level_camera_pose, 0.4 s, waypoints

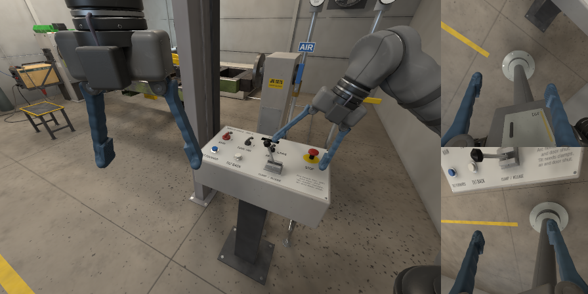R 212 281 389, -35 93 8, 84 35 -41, 124. L -106 167 214, 0 100 0, 100 0 -2, 124. Camera 1445, 0 57 82, 100 0 0
R553570347465593508584535459124 L473542303500600500600500498124

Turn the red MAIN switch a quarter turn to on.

R535568362480596521590527466124 L473542304500600500600500498124
